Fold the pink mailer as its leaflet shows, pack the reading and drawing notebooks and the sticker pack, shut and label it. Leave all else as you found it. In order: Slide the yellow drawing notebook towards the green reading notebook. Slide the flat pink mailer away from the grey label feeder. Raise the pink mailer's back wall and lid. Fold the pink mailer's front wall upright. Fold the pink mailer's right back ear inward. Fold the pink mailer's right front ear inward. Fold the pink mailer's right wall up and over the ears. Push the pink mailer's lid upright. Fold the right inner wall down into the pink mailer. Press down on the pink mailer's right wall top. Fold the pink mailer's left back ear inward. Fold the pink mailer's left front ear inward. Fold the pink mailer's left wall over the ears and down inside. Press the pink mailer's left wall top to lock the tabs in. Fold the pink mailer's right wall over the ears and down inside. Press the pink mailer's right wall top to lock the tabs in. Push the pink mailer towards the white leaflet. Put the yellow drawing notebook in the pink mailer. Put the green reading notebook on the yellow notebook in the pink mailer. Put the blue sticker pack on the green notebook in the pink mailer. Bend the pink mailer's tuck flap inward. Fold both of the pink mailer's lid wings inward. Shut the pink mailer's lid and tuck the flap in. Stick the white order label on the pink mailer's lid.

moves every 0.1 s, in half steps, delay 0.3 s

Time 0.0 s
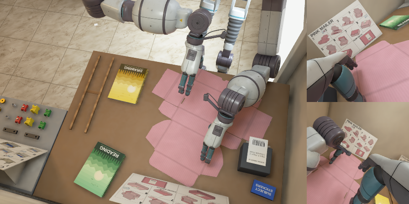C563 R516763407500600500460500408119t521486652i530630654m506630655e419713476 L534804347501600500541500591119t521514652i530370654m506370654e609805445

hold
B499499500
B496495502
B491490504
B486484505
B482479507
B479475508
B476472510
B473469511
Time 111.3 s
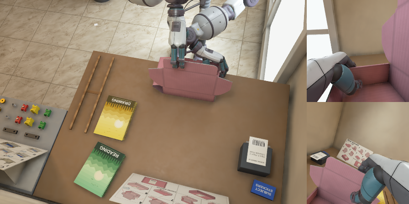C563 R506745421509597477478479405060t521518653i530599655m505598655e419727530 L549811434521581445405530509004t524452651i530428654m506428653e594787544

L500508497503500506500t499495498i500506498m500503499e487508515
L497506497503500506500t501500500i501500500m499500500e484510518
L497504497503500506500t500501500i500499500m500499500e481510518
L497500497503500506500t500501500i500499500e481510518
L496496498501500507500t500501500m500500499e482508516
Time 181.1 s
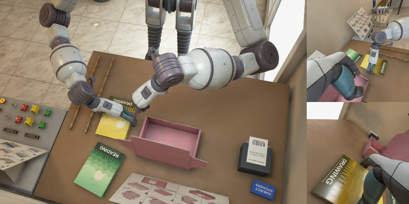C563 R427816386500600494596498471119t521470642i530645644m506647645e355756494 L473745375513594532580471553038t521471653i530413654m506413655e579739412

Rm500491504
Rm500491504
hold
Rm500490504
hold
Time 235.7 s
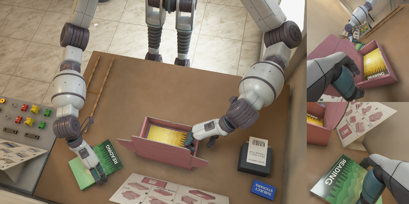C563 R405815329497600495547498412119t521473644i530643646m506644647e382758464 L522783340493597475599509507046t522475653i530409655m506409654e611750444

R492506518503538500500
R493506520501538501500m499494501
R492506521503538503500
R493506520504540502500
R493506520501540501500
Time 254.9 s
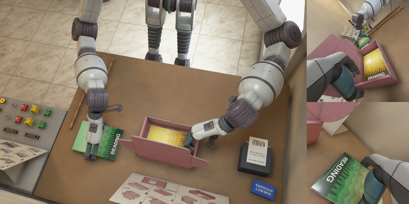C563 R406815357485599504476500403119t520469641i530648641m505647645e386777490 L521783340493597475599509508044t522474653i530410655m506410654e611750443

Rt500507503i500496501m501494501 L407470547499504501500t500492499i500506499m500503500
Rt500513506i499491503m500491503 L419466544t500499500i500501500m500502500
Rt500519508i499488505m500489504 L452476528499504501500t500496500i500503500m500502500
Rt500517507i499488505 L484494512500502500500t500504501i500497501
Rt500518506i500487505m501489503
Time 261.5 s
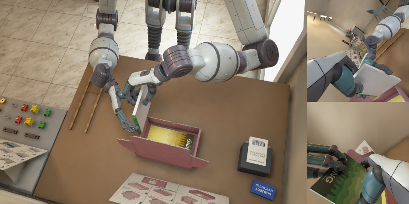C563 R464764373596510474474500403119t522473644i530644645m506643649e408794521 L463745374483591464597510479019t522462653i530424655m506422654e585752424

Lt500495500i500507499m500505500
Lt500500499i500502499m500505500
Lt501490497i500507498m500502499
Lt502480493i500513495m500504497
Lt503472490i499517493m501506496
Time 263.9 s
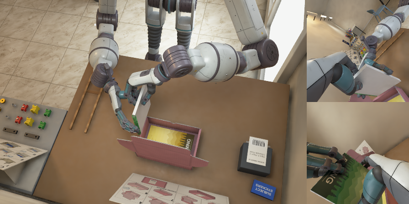C563 R464764373596510474474500403119t520470643i530647643m506646647e408794521 L463745374483592464597510479006t521457653i531432655m507429654e585752424

Rt502500498i500501499m500504497
Rm500501499
hold
Lt504474490i498518492m500508496
hold
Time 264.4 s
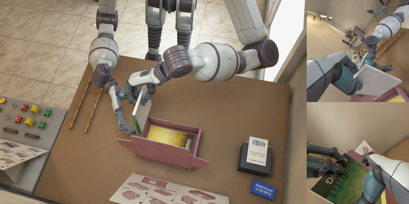C563 R464764373596510474474500403119t521461634i530655635m505656636e408794521 L463745374483592464597510479006t521457653i531432655m507429654e585752424

hold
hold
hold
R477498507
R434492520
R407492528503504503500
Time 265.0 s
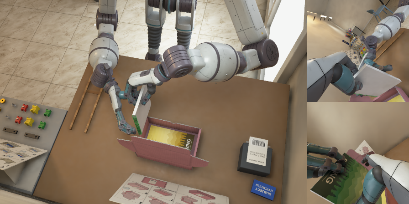C563 R464764373596510474474500403119t522461634i530655635m505655636e408794521 L463745374483592464597510479005t521457653i530432655m506429654e585752424

R408494530508512506500
R431500525512520510500
R457504518515526513500
R477506513519530515500e547516525 L505500487
R483508511520530516500e569520513 L506504465
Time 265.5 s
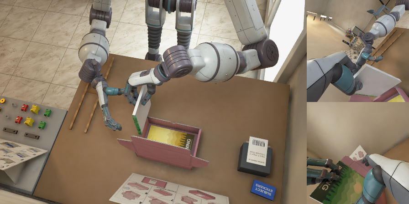C563 R447763377595513471470502405119t522461634i530655635m505655636e398792528 L463745374483592464597510479005t521457653i530432655m506429654e585752424

R483508508520530516500e571518506 L505508449
R483508508519530515500e542510502 L507510445
R483510508520532516500e508504500 L507508445
R483510508520532516500e497500494 L505508446
R483506508520530516500e501500486 L503504459
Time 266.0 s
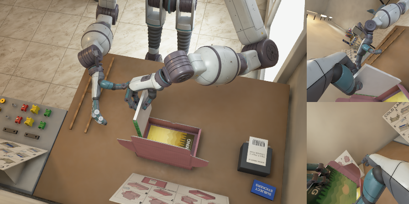C563 R438765380582531451446511417119t522461634i530655635m505655636e409795534 L464746367483592464597510479005t521457653i530432655m506429654e584751423

R485506508520530516500e501500480 L504502480
R485508508520530516500e497498473
R484506506520530516500e490496466
R484506506520530516500e502498460
R486508505520530516500e494496454
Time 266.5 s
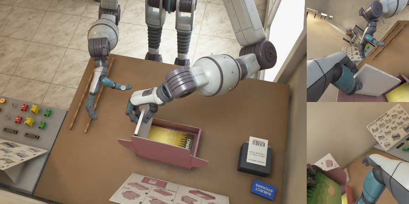C563 R432769382560551438423516438119t522461634i530655635m505655636e411796532 L465748356483592464597510479005t521457653i530432655m506429654e582750421

R487510504520530516500e490492447
R487510504520530516500e515496445
R487508504522530515500e548502448
R489510502522530515500e551502446
R489510502520530516500e536496445
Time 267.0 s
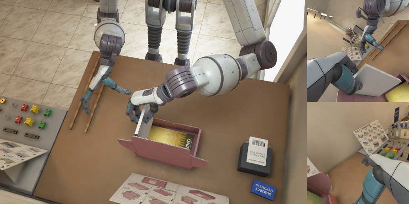C563 R426772384533569436407512465119t522461634i530655635m505655636e409795522 L466748356483592464597510479005t521457653i530432655m506429654e582750421

R486512502522530518500e527494443 L500500500t505474491
R486508502523530517500e522490442
R486510502522530515500e521488443
R490508501516524512500e515488457
hold
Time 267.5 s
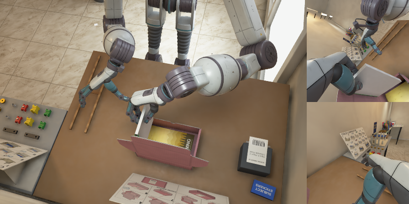C563 R421775385505583444400502494119t522461634i530655635m505655636e419794509 L466748356483592464597510479005t522457653i530432655m506429654e582750421

hold
R501502501501500501500
R500500500
hold
hold
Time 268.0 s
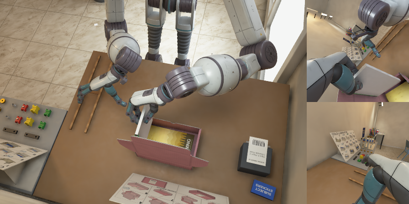C563 R418777386490588454401494510119t522461634i530655635m505655636e422792501 L466748356483592464597510479005t522456653i530432655m506429654e582749421

L503522500
L503544503
L498558504
L491556502
L484556506
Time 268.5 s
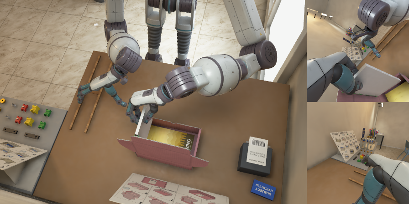C563 R418777386489588454401493510119t522461634i530655635m505655636e422792501 L466750356483591463597510479005t522456653i530432655m506429654e583750422

L483554508
L494542503500498503500
L511530498501498504500
L537516490502500509500
L557514486502500511500
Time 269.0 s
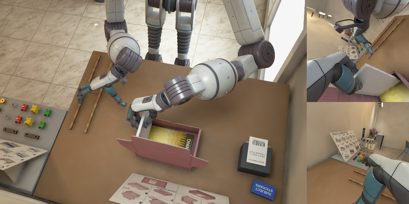C563 R418777386489588454401493510119t522461634i530655635m505655636e422792501 L463765357483592464597510479005t522456653i530432655m506429654e583756427

L567518482504500513500
L562522482504500510500
L537518488503500506500m500505498
hold
L499506501
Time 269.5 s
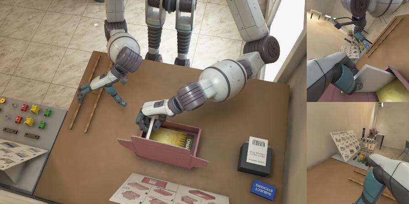C563 R418777386489588454401493510119t522461634i530655635m505655636e422792501 L473769355475590465596518480005t522457654i530432655m506431653e591758434

hold
L500506500500502497500t503479493i499513495m500502499
L503508500500504497500t501493498i500505498m500501499
L506508500499506499500t500501500i500499500m500499500
L504508499499508499500
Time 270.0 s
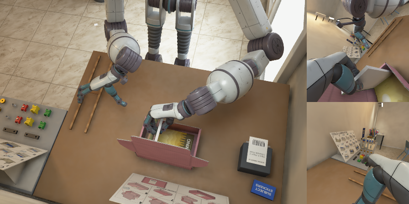C563 R417777386489588454401493510119t522461634i530655635m505655636e422792501 L478771353472590466596522480005t523458654i530433655m506432653e594758436

L500508500500508497500i500499500
L499506501500508497500t500500499i500499500m500498501
L501504501500508500500t500502499i500497499m500496500
L507508499500510503500t500505500i500490500m500492501
L513514496500510506500t500507500i500487500m500489501
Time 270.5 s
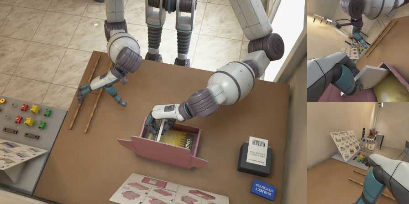C563 R418777386489588454401493510119t522461634i530655635m505655636e422792501 L479772353472590467595521475010t522461654i530431655m506431653e594757436

L519518497501510507500t499510499i500487500m500487501
L519518497502510509500t499512499i500489500m500487501
L520518495502508509500t499514498i500490500m500488500
L517518495502506509500t500515498i500490500m500488500
L517518495502504509500t500516498i500489500m500489500
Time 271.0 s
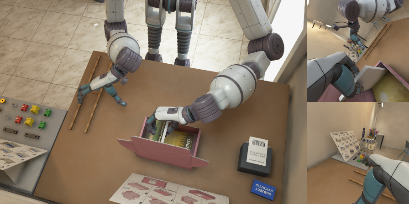C563 R418777386489588454401493510119t522461634i530655635m505655636e422792501 L481775353466589470591524467030t522469654i530418655m506419654e595758436

L517516495502504509500t500516499i500489500m500489500
L517516495501504507500t500515499i500489500m500489500
L517516495501504507500t500512499i500489500m500489500
L517522498504504507500t500510499i500489500m500489500
L517524498504504507500t500511500i500489500m500489500
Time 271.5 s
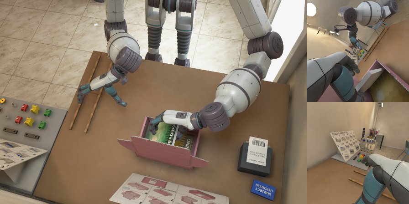C563 R418777386489588454401493510119t522461634i530655635m505655636e422792501 L486779352457586474587532462071t522492651i530402655m506400654e595760440

L516524496502502509500t500509501i500489500m500489500
L516522496502502509500t500508501i500490500m500489500
L516524496502504509500t499503501i500493500m500493500
L513526496501504507500t499500500m500497500
L511528498501504504500t499496501
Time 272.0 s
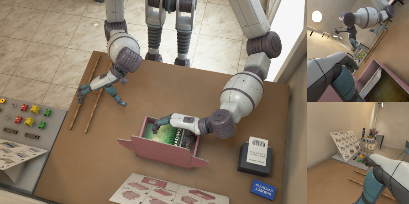C563 R418777386489588454401493510119t522461634i530655635m505655636e422792501 L490785351449583477583540460108t522512651i530384655m506383655e595763443

L511528498t499494502
L513528496501500501500t499495502
L513530496t499494502
L509528498499500499500t500492502
L506526500497498494500t500492502
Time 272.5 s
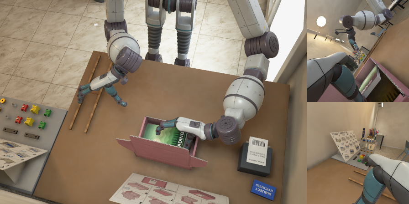C563 R418777386489588454401493510119t522461634i530655635m505655636e422792501 L494791350444580480579545458119t521517651i530377655m506376655e593765444

L504524502499498493500t500493501
L506522500499498493500
L504520499498496491500t500496501
L501518499496494490500
L500516500496494490500
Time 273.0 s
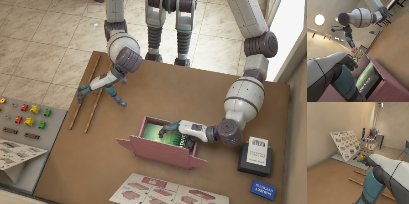C563 R418777386489588454401493510119t522461634i530655635m505655636e422792501 L496799350446582479581543459111t521508653i530377655m506376655e593766446

L500514500498496491500t501499500
L501510499498496491500t501500500
L501506499498496491500
L503504500498496491500t501502500
L503504500499496493500t501502500
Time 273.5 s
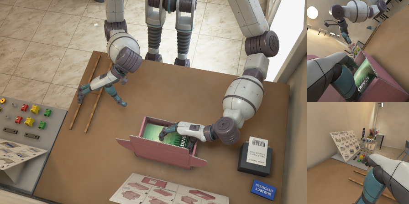C563 R418777386489588454401493510119t522461634i530655635m505655636e422792501 L497804350454585475585535461108t520505654i530377655m506376655e594766447

L501502499498496491500
L500502497496496490500t501501500
L502504496496494490500
L503506497498494489500t500499500
L503504497
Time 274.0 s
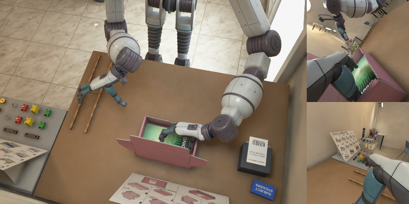C563 R418777386489588454401493510119t522461634i530655635m505655636e422792501 L498805349463588472589526464110t521507654i530377655m506376655e596765446

Lt500500499
Lt499502499
Lt499503499
Lt499504499
Lt499504499
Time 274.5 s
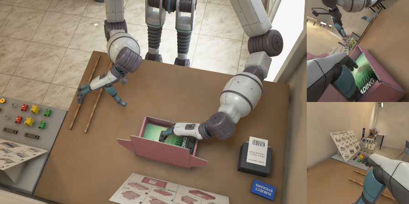C563 R417777386489588454401493510119t522461634i530655635m505655636e422792501 L498806348470590469592519467107t522504654i530377655m506376655e597763446

L501500501t499504499e488514508
L501500501499500499500e470532517
Le457542521
Lt500503499e452540519
Lt500503499e450538519
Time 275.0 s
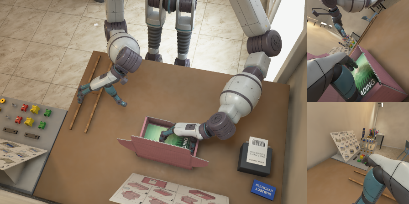C563 R418777386489588454401493510119t522461634i530655635m505655636e422792501 L499806348470590469592519467110t521507653i530377655m506376655e596764446

Lt501502499e447536519
Le461526514
Lt501502500
hold
hold
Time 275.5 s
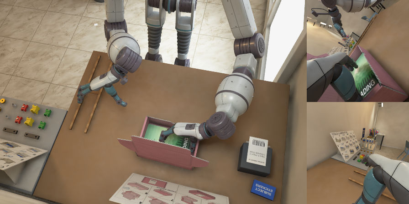C563 R418777386489588454401493510119t522461634i530655635m505655636e422792501 L499806348470590468592519466111t521508653i530377655m506376655e583775452

hold
Lt501500500
R515506492501502499500t500496497i500504497m500504497 L499486501t500496500i499503500m500503500
R544516474504506496500t500495496i500505495m500505495 L496454504t500492500i499506500m500507500
R570524458506508495500e557490453 L497428503500498500500t500489500i500509500m500509500
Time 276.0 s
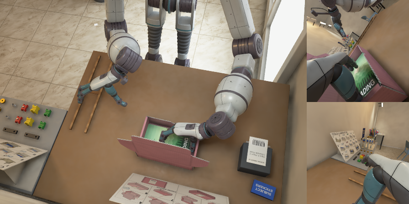C563 R418777386489588454401493510119t522461634i530655635m505655636e422792501 L499806348470590468592519466112t521509653i530377655m506376655e582776452

R579524453506508495500t500497498e548484446 L504420499501496499500t500489500i500510500m500510500
R578526455506508495500e549482447 L523430493505488493500t500489500i500510500m500511500
R576524455506508495500e567480452 L550446481506478489500t500489500i500511500m500511500
R577526457507508493500e578480458 L571466473509472486500t500489500i500511500m500511500
R576524455506508495500e578476458 L582476468509470483500t500489500i500511500m500511500
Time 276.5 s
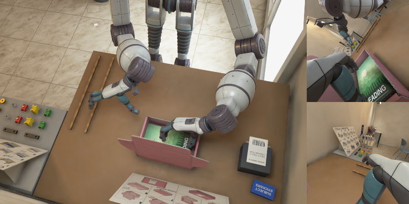C563 R432782377490590459401496516119t521456630i530659630m505660631e431790493 L499791349472591468593517469088t522496653i530388655m506387655e584774450

R577526454506508495500e573472458 L568482473506474486500t500489500i500511500m500511500
R576526452505508493500 L533490486505486493500t500491500i500505500m500505500
R560520464503506494500 Lt500498500i500505500m500505500
R530510483 L497500500t500498500m500503500
Lt500501500m500501500
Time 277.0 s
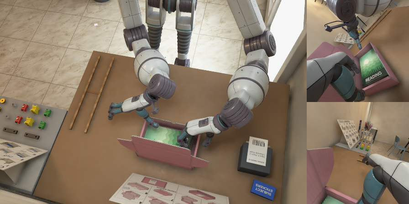C563 R453789366491593465403500524119t521455630i530660630m505660631e451784480 L517784342492595470600507493054t522480653i530405655m506405655e592767447

Lt500492499i500506499m500503499
Lt500499500i500501500m500501500
R500500500501500499500 Lt500496500i500503500m500502500
Lt500502500i500498500m500500501
L501502499t500501500i500498500
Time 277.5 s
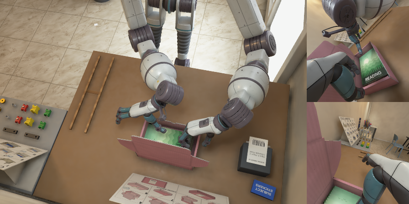C563 R459791362492594466403501526119t521455630i530660630m505660631e458780476 L517783342492595471600506493044t522475653i530411654m506409654e593767447

hold
hold
hold
R499538493e466504496 L497528500
R499576487e437504490 L494556500
R494596484e427502485 L491572502
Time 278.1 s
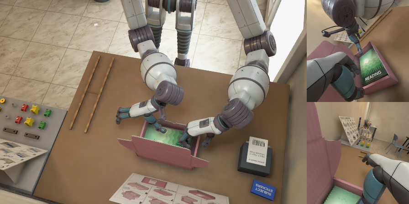C563 R459791362493594467403502526119t521455630i530660630m505660631e458780476 L517784342492595471600506493046t522475653i530409655m506409655e593767447

R492582483e430494480 L492560500
R495564491e444492483 L489550502
R497544497499500499500e458494487 L486536505
R500532500e466494490 L491518505
R500532500e471494489 L497508503
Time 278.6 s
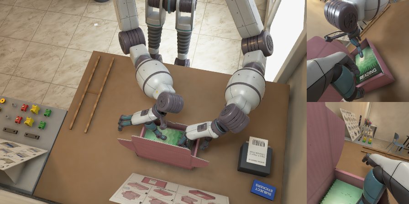C563 R458808359492594467403501526119t521455630i530660630m505660631e444780473 L516796342492595471600506493046t522475653i530409655m506409655e590770450

R499530499e485496489
R500526497t497501501e498496491
R506522497t496502501e503492486 Lt501498500
R510520496e505488479
R514520495t495502501e505486476
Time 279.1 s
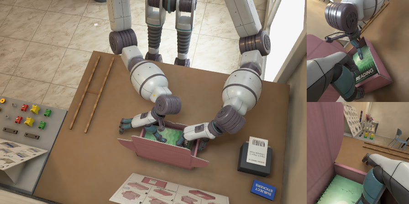C563 R458814359497593464403506525119t524454629i530660630m505660631e435779471 L514801343492595470600506493047t521477653i530409655m506409655e589772451

R517520495t495502501m500499501e508484473 Lt500497500
R519518494t494503501e508482473
R519518494e508484473 Lt501496500
R514518495t493503502e512486478
R510516499e511490482 L500496497t500496500
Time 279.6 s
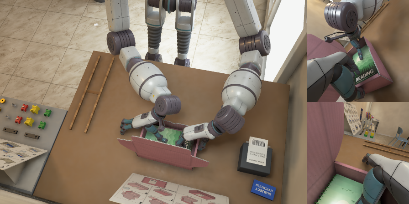C563 R460815359498593464404508526119t524454629i530660630m506662630e433778469 L514801343492595471600506493048t521477653i530409655m506409655e589772451

R506502497m499498502e504486480 L504476496
R504480499t493503502m499498502e526496493 L512456492
R508448503m500499500e580514522 L523442490504490502500
R511422512m500500499e617522539 L537448493511480503500t500499500
R510406520t503499499m500501499e624514538 L544454495514474503500t500502500
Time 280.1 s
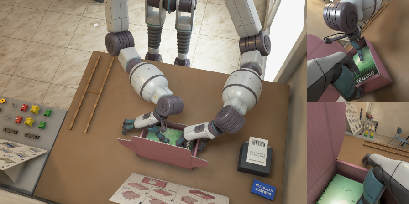C563 R462814358498594465404508526119t523455630i530660630m506660632e432776467 L514800343492595471600506493046t521476654i530409655m506409655e589772451

R509402519t505498499e613500529 L546458494515472502500
R504434513e576494515 L529474493511480503500
R498474504e532496506 L512492495
L500508500501498499500
L499502499
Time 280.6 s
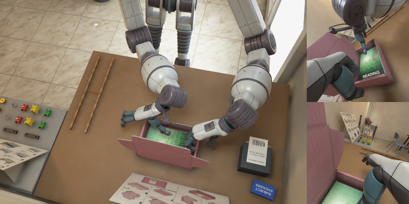C563 R464794361494594466403503525119t519457631i530660630m506660632e457780475 L524786341494597478599508512045t521474653i530409655m506409655e594768449

R501500501
hold
hold
hold
R500504500 L500504503
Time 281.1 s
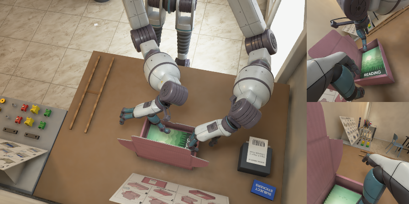C563 R463791362493594466403502526119t521455630i530660630m506660632e461779475 L525785341495598480598509516046t521475653i530409655m506409655e594768449

hold
hold
hold
R481484515503486506500t500503502i499497503m500497503 L517498498501486499500t500502500i500498500m500498500
R462468529506472513500t500507505i499494506m500494506 L534494496501470499500t500506500i500494500m500494500
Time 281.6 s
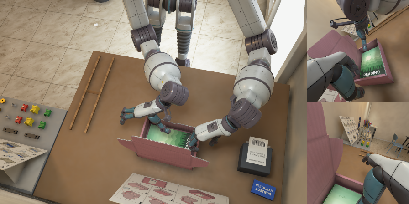C563 R463791362493594466403502526119t521455630i530660630m506660632e461779476 L525785341495598480598508516046t521475653i530409655m506409655e594768449

R453460538506466516500t500509509i500491509m500491509 L543490496501464499500t500509500i500491500m500491500
R456458538505464514500t500511510i500490510m500489510e415524526 L544492498500464497500t500511500i500490500m500489500e512508527
R456462535505464514500t500511509i500489510m500489509e407518523 L549494491500464497500t500512500i500489500m500489499e509508522
R456464535506466513500t500510506i500488509m500489508e404514520 L555498483502464496500t500512500i500489500m500489499e509504516
R457462533506466513500t500507504i500488508m500489508e407508520 L562498476502466496500t500512500i500489500m500489500e509500510
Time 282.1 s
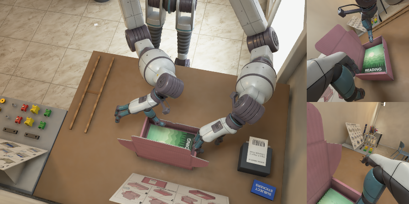C563 R457786367491594468401493510119t521461635i530654636m506655637e451783480 L531784340499598480594507532056t521480653i530403655m506404655e597768453

R457460533506466516500t500504502i500488507m500488507 L568498471500466497500t500511500i500489500m500489500
R456462535506466516500t500503502m500492505 L574500462500464497500t500508500m500492500
R456462535506466513500t500503502i500494504m500494503 L576502455502464496500
R456462535506466513500t500505503i500496502m500496502 L575504443502466496500
R456462535506466513500t500508504e411490527 L572504434500468497500
